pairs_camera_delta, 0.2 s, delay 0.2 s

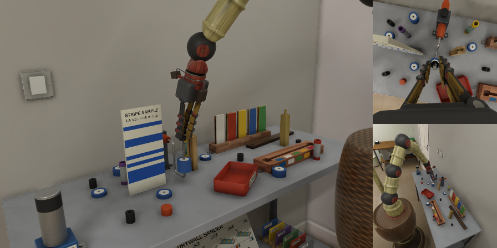R -11 24 966, -19 87 46, 67 -22 70, 23. Camera 442, -4 -97 -25

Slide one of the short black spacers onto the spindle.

position x=+3 y=+58 z=+14 rotation rx=+0.1 ry=-0.1 rz=+0.2 grip=-6
